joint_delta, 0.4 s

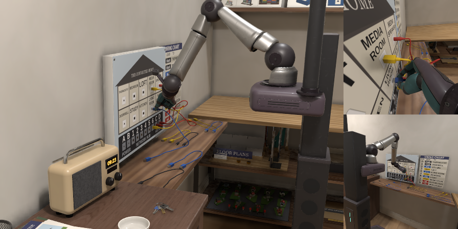R joints 14 59 20 99 72 -59 21, 622 -124 210, 65 -12 -75, -18 -98 1, 0, tips 9 38 123, 16 59 127, 7 45 63, -10 43 56, -22 42 51. Torso joints 866. Base. Camera -43 1598 624, 31 -92 -24, -95 -33 1

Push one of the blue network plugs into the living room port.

R494510502475506502485500t510527488i506466482m500500500r500500500l500500500 B500500500
